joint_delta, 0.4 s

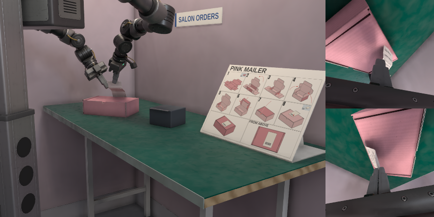R joints 69 19 -86 82 -53 -22 45, 606 -39 167, 31 38 -87, -94 -2 -34, 0. L joints 75 9 -110 48 -34 29 7, 642 29 134, 1 -62 -79, 72 -55 44, 0. Torso joints 854. Base. Camera -891 -819 338, 93 33 -18, 33 -94 0

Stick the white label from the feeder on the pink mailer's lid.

R454511481526546463484501 L465402475366518536502500
